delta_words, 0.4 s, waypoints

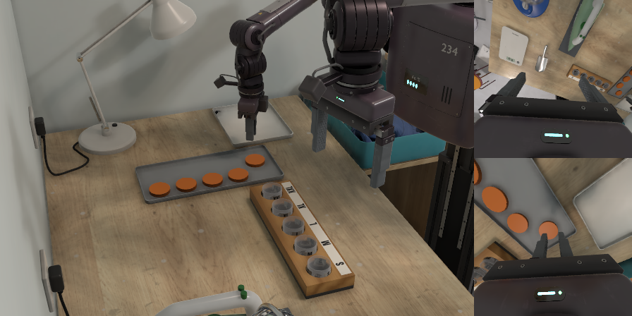R 27 887 1528, 1 100 0, 23 0 97, 22. L 154 505 789, 0 100 0, -59 0 81, 110. Base. Camera 1774, -1 53 84, 100 1 0

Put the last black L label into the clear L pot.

R left 13 away 153 cw 23 L down 1 near 1 tipaway 0 B500500500
